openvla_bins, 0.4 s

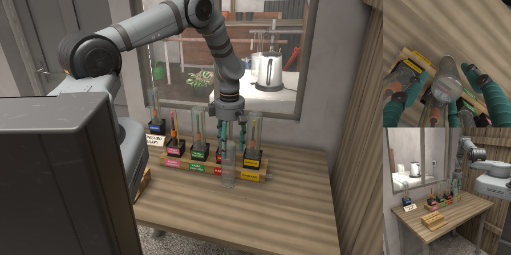R 136 78 994, 5 87 48, -45 45 -77, 75. Base. Camera 723, -5 -87 -48

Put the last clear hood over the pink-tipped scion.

128 131 130 128 127 128 101 128 128 128
